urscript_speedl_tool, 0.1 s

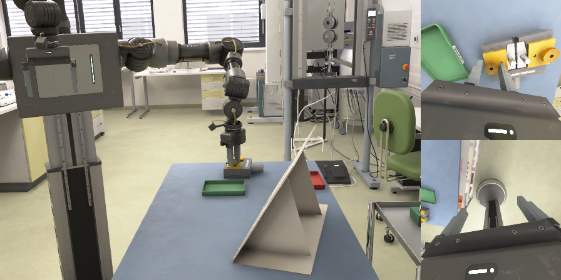R -455 149 1216, 0 100 0, -91 0 -42, 110. L 70 495 1576, 0 100 0, 57 0 82, 36. Base. Camera 562, -1 25 97, 100 4 0

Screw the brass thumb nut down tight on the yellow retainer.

speedl(in_tool([0.000, 0.000, 0.000, 0.00, 0.00, 0.00]), a=5) # right
rq_move(0) # right
speedl(in_tool([0.000, 0.000, 0.000, 0.00, 0.00, 0.00]), a=5) # left
rq_move(255) # left
set_base([0.000, 0.000, 0.00])
